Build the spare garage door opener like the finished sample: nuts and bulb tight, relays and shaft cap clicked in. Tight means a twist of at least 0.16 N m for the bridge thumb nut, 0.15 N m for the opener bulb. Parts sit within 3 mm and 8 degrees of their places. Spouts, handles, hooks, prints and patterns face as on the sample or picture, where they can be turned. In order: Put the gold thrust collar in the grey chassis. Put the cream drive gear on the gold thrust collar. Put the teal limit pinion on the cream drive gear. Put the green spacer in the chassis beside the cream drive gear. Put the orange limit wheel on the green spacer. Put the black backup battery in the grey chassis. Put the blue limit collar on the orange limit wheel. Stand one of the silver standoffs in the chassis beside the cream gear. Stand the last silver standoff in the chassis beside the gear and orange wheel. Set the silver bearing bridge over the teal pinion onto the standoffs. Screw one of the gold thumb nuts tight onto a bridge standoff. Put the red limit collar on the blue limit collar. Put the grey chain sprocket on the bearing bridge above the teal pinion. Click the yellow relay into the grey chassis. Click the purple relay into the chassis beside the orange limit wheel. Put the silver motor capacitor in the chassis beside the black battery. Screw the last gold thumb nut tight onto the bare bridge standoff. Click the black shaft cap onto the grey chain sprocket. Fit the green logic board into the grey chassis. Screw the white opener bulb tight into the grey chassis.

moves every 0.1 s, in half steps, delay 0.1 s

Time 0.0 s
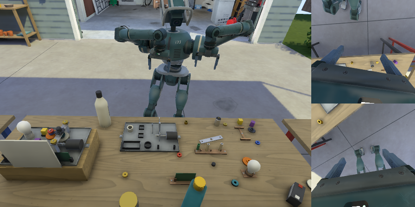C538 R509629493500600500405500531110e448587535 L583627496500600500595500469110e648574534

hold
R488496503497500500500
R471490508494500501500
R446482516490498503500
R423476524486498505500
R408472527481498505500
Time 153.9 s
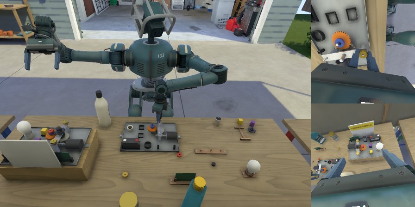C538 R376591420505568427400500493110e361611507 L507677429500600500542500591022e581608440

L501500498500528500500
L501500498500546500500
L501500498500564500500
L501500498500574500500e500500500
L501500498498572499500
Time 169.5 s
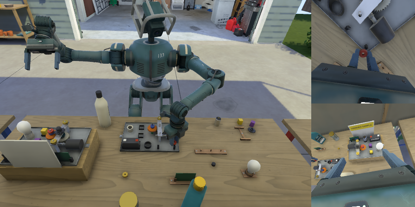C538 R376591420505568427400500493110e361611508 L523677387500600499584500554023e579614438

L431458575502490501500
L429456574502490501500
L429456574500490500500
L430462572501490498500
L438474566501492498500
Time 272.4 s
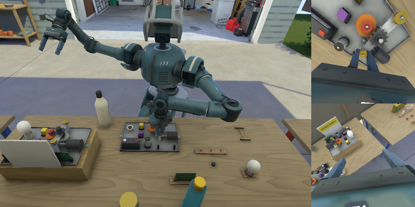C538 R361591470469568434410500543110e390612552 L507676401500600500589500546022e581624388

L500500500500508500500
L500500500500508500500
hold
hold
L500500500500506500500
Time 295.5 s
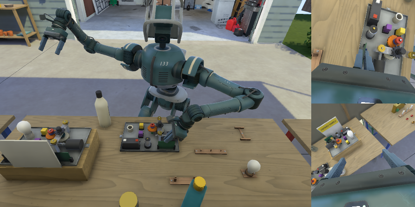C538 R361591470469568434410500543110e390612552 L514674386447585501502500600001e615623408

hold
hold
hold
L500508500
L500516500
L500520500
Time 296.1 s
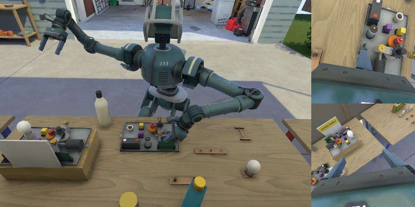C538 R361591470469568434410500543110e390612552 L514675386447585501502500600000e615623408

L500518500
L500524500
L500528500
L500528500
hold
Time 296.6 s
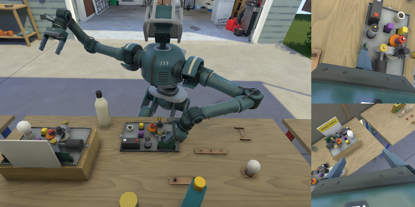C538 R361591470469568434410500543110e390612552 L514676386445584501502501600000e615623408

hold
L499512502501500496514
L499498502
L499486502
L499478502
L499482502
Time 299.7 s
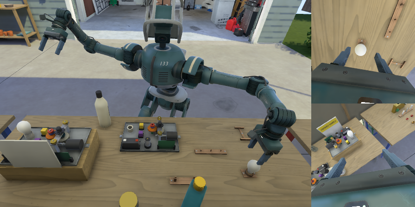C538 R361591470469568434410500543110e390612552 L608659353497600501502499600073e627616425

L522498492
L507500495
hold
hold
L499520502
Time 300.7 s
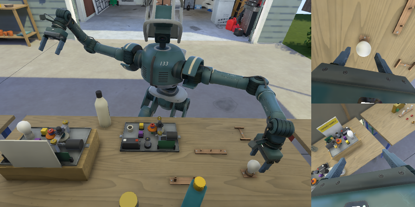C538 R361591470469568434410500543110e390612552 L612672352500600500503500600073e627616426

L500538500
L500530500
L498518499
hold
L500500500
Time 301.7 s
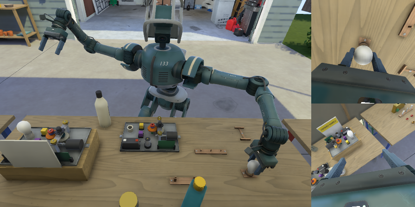C538 R361591470469568434410500543110e390612552 L612680352500600500502500600049e627616425

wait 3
L500480500
L497458500
L481436508498494499500
L459430516500488500500
L432448528500480500500
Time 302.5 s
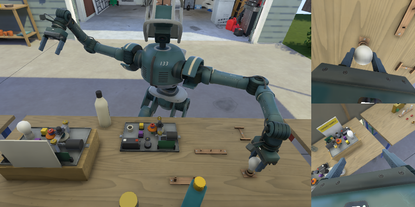C538 R361591470469568434410500543110e390612552 L610673353500600500500500600049e628615426

L409474535500474500500
L401490539501470498500
L398494539503468500500
L398494539502468501500
L398492539502468501500
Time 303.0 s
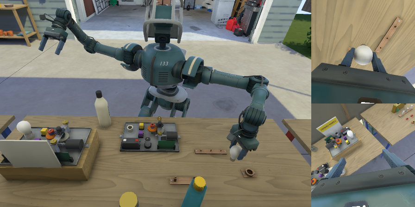C538 R361591470469568434410500543110e390612552 L587665361501600500477501597049e627615425

L399492541502468501500
L401494539500470500500
L399494538500470500500
Re501500498 L399492538500468500500e458510447
L399492541502468501500e453504443
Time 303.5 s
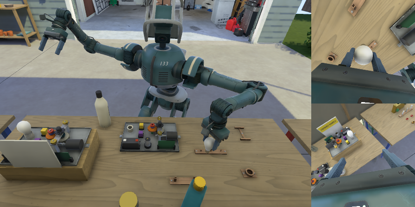C538 R361591470469568434410500543110e390612552 L563663370501600499453501588049e621619415

L400490543500468500500
L401494545500468500500
L403494546500470500500
L405492547502470501500
L405492550502470501500
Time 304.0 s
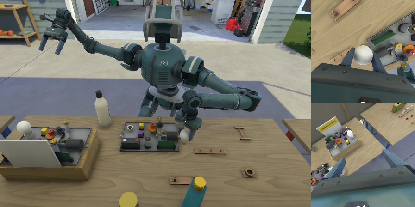C538 R361591470469568434410500543110e390612552 L536661382501600499430501572049e605621400

L406492551500468500500
L405494553500468500500e404496457
L405494553500470500500e403486465
L405492553500470500500e401474471
L405492553499470502500e398472481
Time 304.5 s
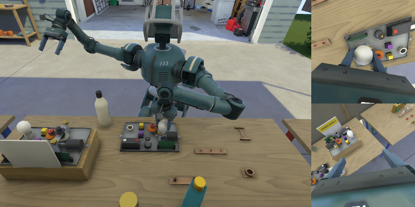C538 R360591470468568434410500543110e390612552 L508659397501600500412501547049e580620387

L407492554499468502500
L407492554502468501500
L404492554502470501500
L405494553500470503500
L409498551499472502500
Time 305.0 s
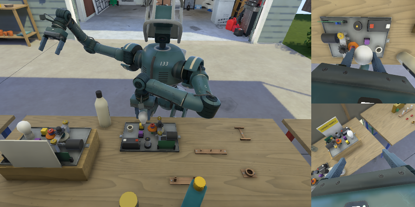C538 R361591470469568434410500543110e390613552 L482657411501600500402501521049e551615385

L425524543500476500500
L444550532500482500500
L469556517502490501500
L489546504
L500526500
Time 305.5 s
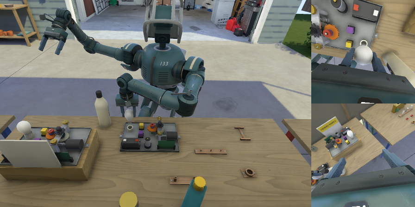C538 R360591470469568434410500543110e390613552 L465665421501600500400501502049e532618389

L500508500499500502500
hold
hold
L499514502
L499528504
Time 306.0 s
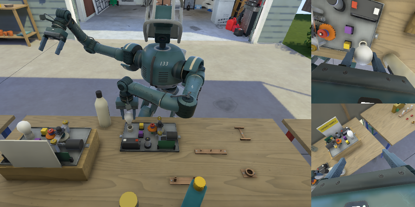C538 R361591470469568434410500543110e390613552 L465668421500600500400500502049e532619389

L499530504
L499522502
L500516500
L500514500
hold
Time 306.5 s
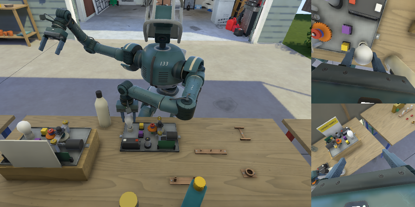C538 R361591470469568434410500543110e390613552 L464674422500600500400500502049e532623389

hold
hold
L498502499
L498506499
hold
hold
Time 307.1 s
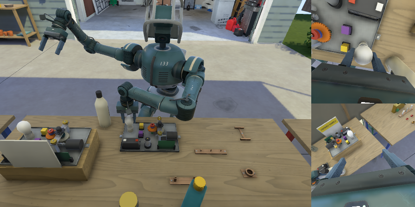C538 R361591470469568434410500543110e390613552 L464676422500600500400500502049e532623389

hold
L496502499
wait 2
L496504499500546500500
L496504499500592500500
L496504499500612500500
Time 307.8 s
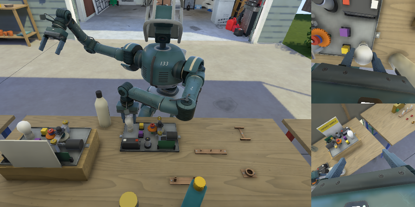C538 R361591470469568434410500543110e390613552 L465676422501600500403501523049e532623389

L496504499502610501500
L496504499502584501500
L494504501500556500500
L494504501500542500500
L494502501502540501500
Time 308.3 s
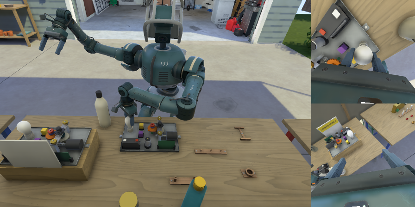C538 R361591470469568434410500543110e390613552 L465676422501600499442501581049e532623389

L494502501502538501500
L494502501502544501500
L494502501502570501500
L494504501502598501500
L494504501502612501500
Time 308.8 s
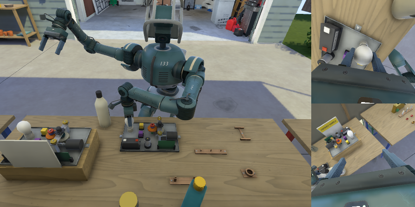C538 R361591470469568434410500543110e390613552 L465676422501600499481501598049e532622389

L493504502503610500500
L493504502503586500500
L495502503503558500500
L495502503502542501500
L495502503502538501500
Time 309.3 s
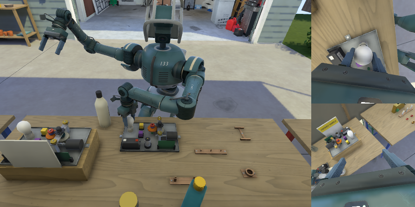C538 R361591470469568434410500543110e390613552 L465676421501600499561500579049e532622389

L495502503502538501500e496496502
L495502503502544501500
L495502503503570500500
L495502503503598500500
L495502503501612498500
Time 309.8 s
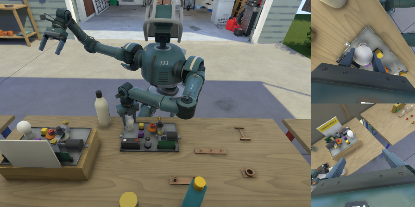C538 R361591470469568434410500543110e390612552 L465676421501600499591500541049e532621389

L495502503501616498500
L496502505503616500500
L498502503503616500500
L498502503501614498500
L498502503500614500500
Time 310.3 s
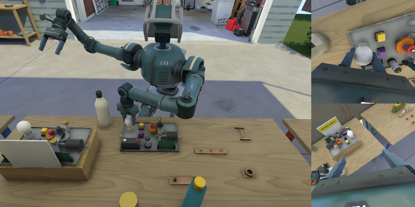C538 R361591470469568434410500543110e390612552 L465677421501600499581499442049e532620389

L498502503501616498500
L498502503501614498500
L498502503501606498500
L498502503503588500500
L499502502502554501500
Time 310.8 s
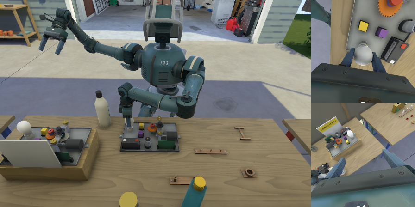C538 R361591470469568434410500543110e390612552 L465677421501600499497499400049e532620389

L499502502502522501500
hold
hold
L499500502500500500511
L499498502500492500500
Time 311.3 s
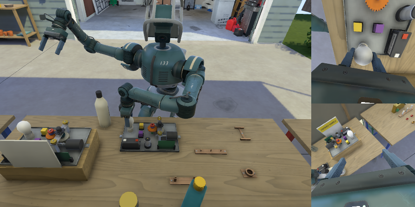C538 R361591470469568434410500543110e390612552 L465677422500600499481499402050e532620389

L499498502500456500500
L500498500500416500500
L502500501500394500500
L502500501500390500500
L500500500499390502500e501494498
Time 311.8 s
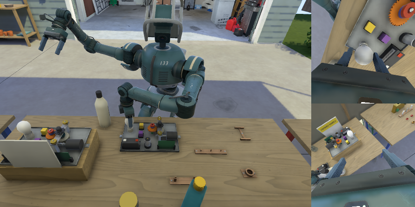C538 R361591470469568434410500543110e390612552 L464676422500600499532499405060e532620389

L500500500499390502500
L500500500500388500500
L500500500500388503500
L500500500499390502500
L500500500499390502500
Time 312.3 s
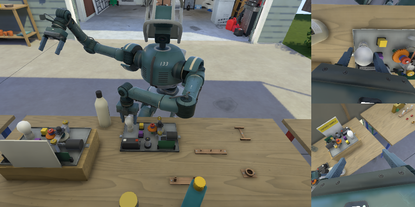C538 R361591470469568434410500543110e390613551 L464677422500600499599500486060e532620389

L500500500500390500500
L500500500500390500500
L500500500499390502500
L500500500499390502500
L500500500499388502500
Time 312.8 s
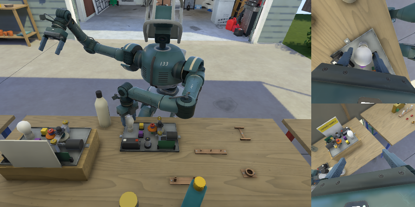C538 R361591470469568434410500543110e390613551 L464676422500600499565500576060e532620389

L500500500500390500500
L499502502499390502500
L500500500499390502500
L500500500499390502500
L500500500500390500500
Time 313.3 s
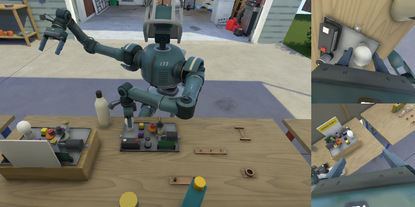C538 R361591470469568434410500543110e390613551 L464676422500600499480501598060e532621389

L500500500500390500500
L500500500499390502500
L500500500499390502500
L500500500499390502500
L501500498499392502500
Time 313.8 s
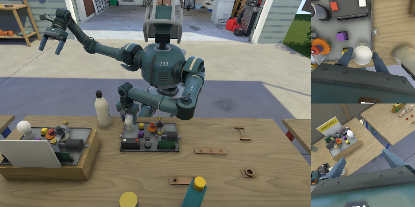C538 R361591470469568434410500543110e390613551 L464676422500600500403500525060e532622389

L500500500500390500500
L500500500500390500500
L500500500500398500500
L500500500499436502500
L500500500500474500500
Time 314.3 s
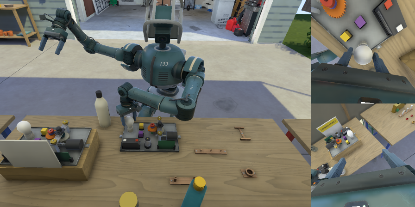C538 R361591470469568434410500543110e390613551 L464676422501600500423500437060e532623389

hold
L500500500500500500486
hold
L500500500
hold
